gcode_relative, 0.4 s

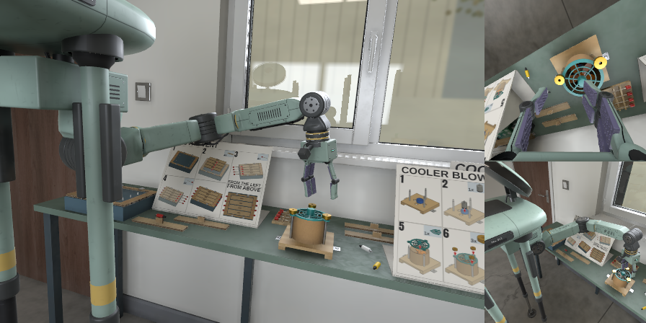R 533 -511 911, 10 -16 -98, 46 88 -10, 62. Base. Camera -302 -538 1114, 94 30 -16, 32 -95 6

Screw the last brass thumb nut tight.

G91 G1 X5.1 Y26.2 Z29.7 A-9.3 B6.3 C34.0 S89.5
